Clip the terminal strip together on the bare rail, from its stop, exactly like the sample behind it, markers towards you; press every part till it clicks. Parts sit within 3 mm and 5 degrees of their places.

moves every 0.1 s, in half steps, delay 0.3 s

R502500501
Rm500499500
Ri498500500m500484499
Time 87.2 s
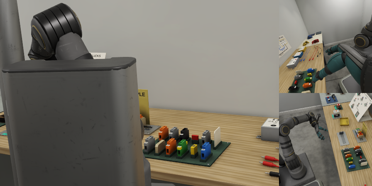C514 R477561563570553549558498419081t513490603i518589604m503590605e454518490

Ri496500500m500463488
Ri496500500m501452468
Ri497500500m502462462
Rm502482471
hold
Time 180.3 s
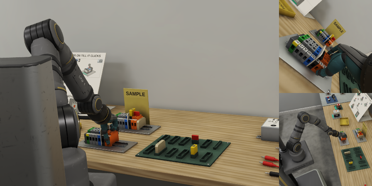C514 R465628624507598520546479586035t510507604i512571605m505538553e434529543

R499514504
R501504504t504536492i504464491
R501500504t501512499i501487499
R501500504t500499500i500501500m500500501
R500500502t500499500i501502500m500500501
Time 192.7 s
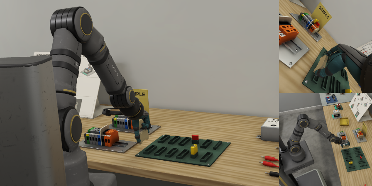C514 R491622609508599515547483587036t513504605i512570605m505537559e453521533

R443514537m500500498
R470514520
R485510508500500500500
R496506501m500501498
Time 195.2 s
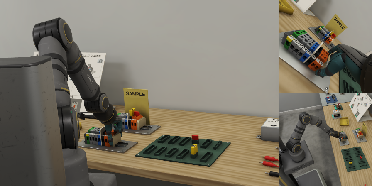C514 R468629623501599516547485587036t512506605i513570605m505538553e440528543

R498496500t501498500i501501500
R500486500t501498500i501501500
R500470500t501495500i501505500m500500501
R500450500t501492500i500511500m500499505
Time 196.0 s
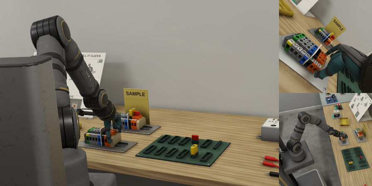C514 R468624623502599516546485588049t512497604i513581605m505537555e438525539

Rt500501500m500500503
R500494500m500500502
hold
hold
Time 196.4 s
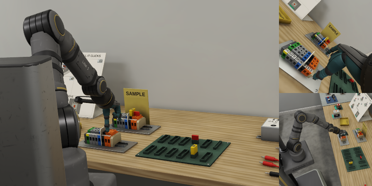C514 R468615623502599516546485588052t513495604i513583605m505537561e436522535

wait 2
Rt500498500i501502500m499501510
Rt500496500i504504500m498511529
Rt500494499i506506499m499537540
Rt500495499i506504499m501549533
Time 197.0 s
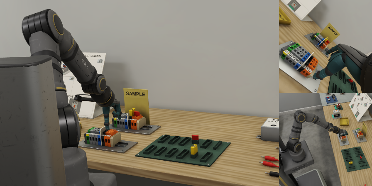C514 R468614623502599516546485588051t513496604i513583605m505537563e436522535

Rm501542516
Rm502524503
Rm501510499
hold
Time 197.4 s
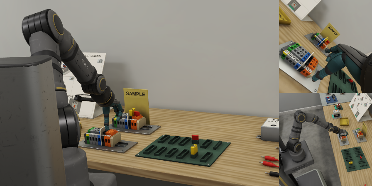C514 R468614623502599516546485588078t512491604i519588605m504573605e436522535

R508500500t500505501i500492501m500494499
R518500499t500511501i500486501m500488500
R534500495t500513501i500486501m500488500
R550502493t500513500i500489500m500487500
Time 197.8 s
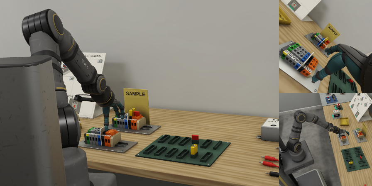C514 R468614623502599516546485588081t512490603i520589604m506589605e436522535

R566502491t500511500i500489500m500488500
R580504490500502498500t500512500i500489500m500488500
R588504488t500513500i500489500m500488500
R592506487499502496500t500511500i500489500m500488500
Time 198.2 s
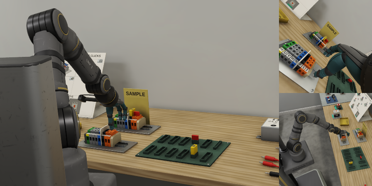C514 R472615623502599516546485588060t513502605i520574606m506576605e440522535

R593506484t500510500i500494500m500495500
R594504486501500496500t500503500i500495500m500495500
R594504486t500503500
R594504486501500496500t500503499i500496499
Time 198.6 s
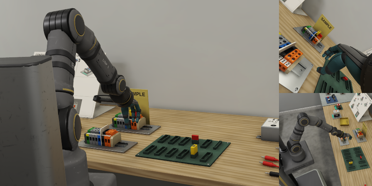C514 R488616621503599515547485587030t513517605i520559606m505560605e454522535

R594506486t501511497i499494498m500494498
R592506487499502496500t500502500i500499500m500499500
R592506487i500502500
R592508487
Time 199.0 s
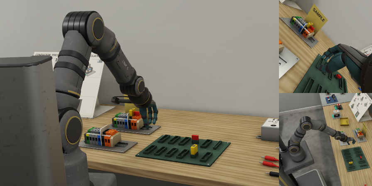C514 R503616618505599516546484587022t513522604i520555605m505556605e466525533

R592508487501500498500i500502500
R591510485501500498500t500499500m500501500
R585510486
R578514488
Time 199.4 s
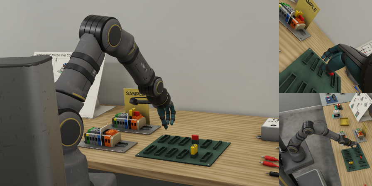C514 R518617616507599515547484587019t513523604i520556605m505555605e477529530

R563516490
R546520494
R526518497
R512514499
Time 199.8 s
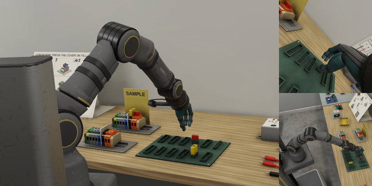C514 R533619614508598515547483587021t512523604i520556605m506556605e486535527

R504508499
hold
hold
hold
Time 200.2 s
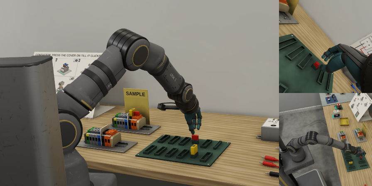C514 R537622614508598516546483587021t512523604i520556605m506556605e489538527

R500510500
R500518500
R500526500
R498524500t500503500i500498500m500497500
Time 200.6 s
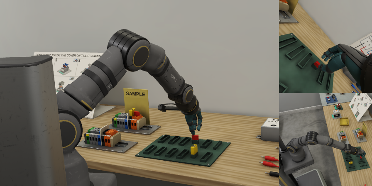C514 R537623614508598516547482587021t512523604i520556605m506556605e489538527

R500520500t500505500i500496500m500495500
R500514502
R500510500t500504500i500496500m500495500
Rt500504500i500496500m500495500
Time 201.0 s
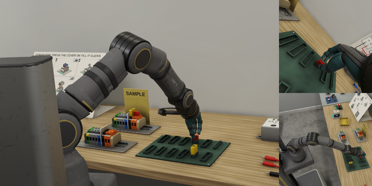C514 R537627614508598516547483587017t513525604i520555605m506554605e490540528

Rt500504500i500496500m500495500
Rt500504500i500496500m500495500
Ri500496500m500499500
R500496500t500501500i500498500m500499500
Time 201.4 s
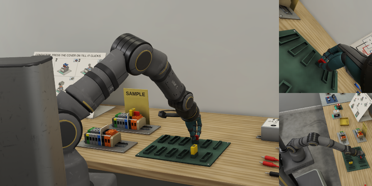C514 R537628614508598516547483587007t513529604i520550605m506548605e491541528

R498478500t501508497i499497499m499496498
R492458502t502517493i498494497m499491495
R461444508t503522490i498491496m499489494
R421444514498500500500t502520491
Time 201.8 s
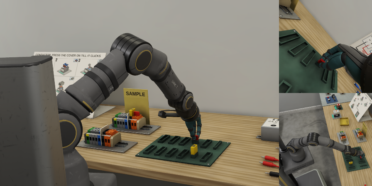C514 R537628614508598516547483587005t513530605i520548605m506548606e490540528

R385456519498498500500i498490496
R367470522i498490496
R363480523498496500500
R361482523496496501500
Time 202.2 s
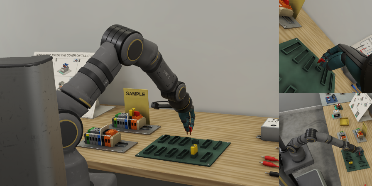C514 R527619615508599515546483587003t513532604i520548605m506547605e481532529

R359482524496496501500
R359482524497496503500
R358484524
R359484524499496502500
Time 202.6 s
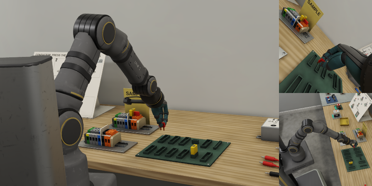C514 R504616619507599514544485588003t513532604i519548605m506547605e464524534

R359486524498496500500
R367486522
R391496518
R423506514
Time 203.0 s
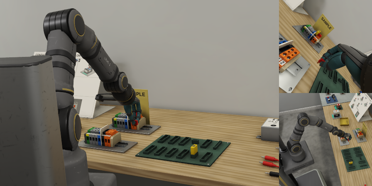C514 R483614622506599513543486589003t513532604i519548605m506547605e449522535

R459512508
R483512504
hold
hold
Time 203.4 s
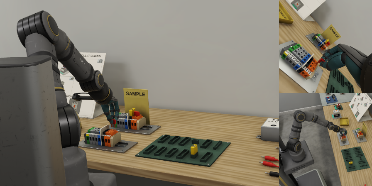C514 R465614625506599512542486589003t513532604i519548605m506547605e431524536

Rt501519492
hold
R502500500
hold
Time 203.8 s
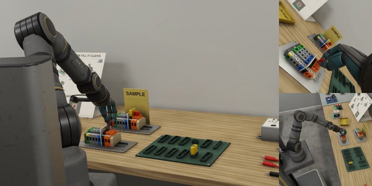C514 R464614625506599513542486590003t513532604i519548605m506547605e431524536

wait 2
R501506498499496504500
R503508495500494506500
R503510495500494506500
R501508498
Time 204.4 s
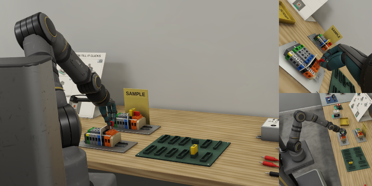C514 R464615625506599512542486590003t513532604i519548605m506547605e431524536

R500510500
R502510500
R502510500
hold
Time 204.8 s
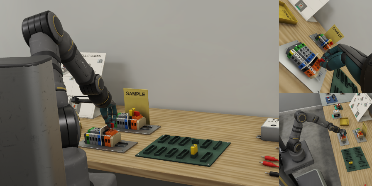C514 R464616624503599512540488591003t513532604i519548605m506547605e436523536

hold
R502504500
R502500500t500518492
hold
hold
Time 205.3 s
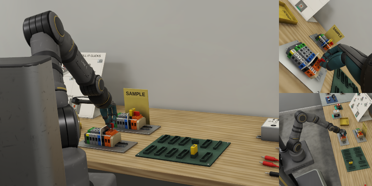C514 R464616624503599513540487591002t513532604i519548605m506547605e436523537

hold
R502498500
R500496500
R500494500
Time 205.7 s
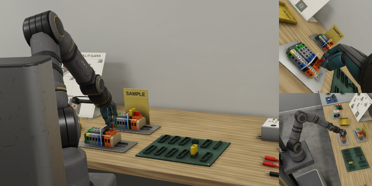C514 R464616624503599512540488591003t512532604i519548605m506547605e436523536

R500492502
hold
hold
R502498500502498501500
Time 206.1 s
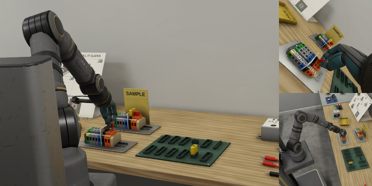C514 R464616624503599512540488591003t512532604i519547605m506547605e436523536

R502498500502496501500
hold
hold
hold
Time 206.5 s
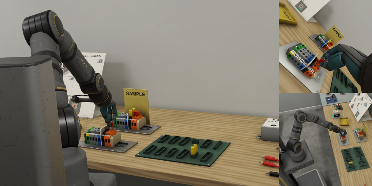C514 R464615625502599513539487591003t512532604i519547605m506547605e437523536

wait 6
R502502501499502502500
R500504502497502503500
R500506502497502503500
R500508502
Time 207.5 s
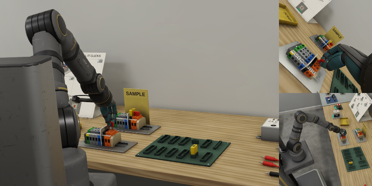C514 R464615624502599513538487591003t512532604i519547605m506547605e438522535

R502510500
R502510500
R502508500
hold
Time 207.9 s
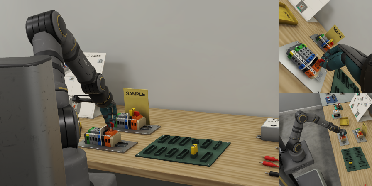C514 R464616625501599512540489591003t512532604i519547605m506547605e438523537

hold
hold
R500504500
R500510500t501520492m499489495
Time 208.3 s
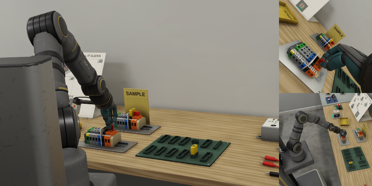C514 R465618625501599512540489591003t512532604i519547605m506547605e438523537

R500516500
R502518500
R501518498
R500520498
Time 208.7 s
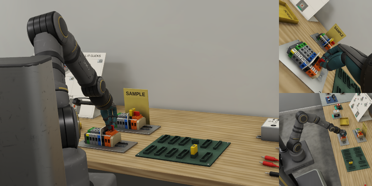C514 R464619625501599512540489591003t512532604i519547605m506547605e438524538

hold
R500518498
hold
Rt503521490
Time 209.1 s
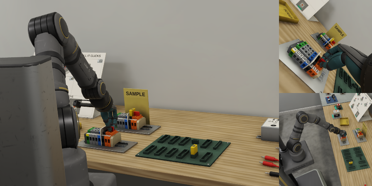C514 R464620625501599513540488591002t512532604i519547605m506547605e439524538

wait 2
R502510500
R502504500t502516494i499492497m499492496
R502502500t501505498i500497499m500497499
R500500500t500499500i500501500m500501500
R500500500t500499500m500501500
R500496500t500499500i499502500m500502500
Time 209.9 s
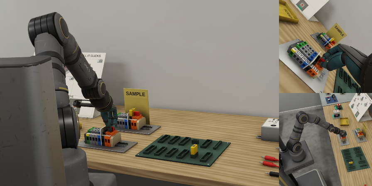C514 R465620625501599512540489591003t513532604i520548605m506547605e439524538

R502488500t500498500i500502500m500502500
R502480500t500495500i500505500m500506500
R502470500t500494500
R500466500t500496500
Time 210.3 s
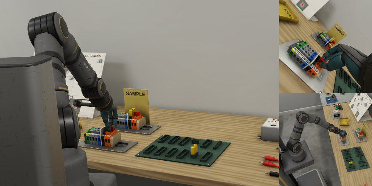C514 R464619625501599512540489591007t513530604i519550605m506550606e438524538

R500472500m499501500
hold
Rt500499501
hold
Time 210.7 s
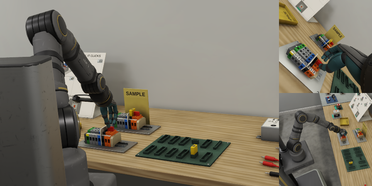C514 R464614625501599512539489591017t513525604i520554605m506555606e438522535

hold
Rt500499500i500502500
Rt500492501i500510502m500494495
Rt500480502i497522502m499484480
Rt500471500i496529500m500483467
Rt501472497i496525497m500489468
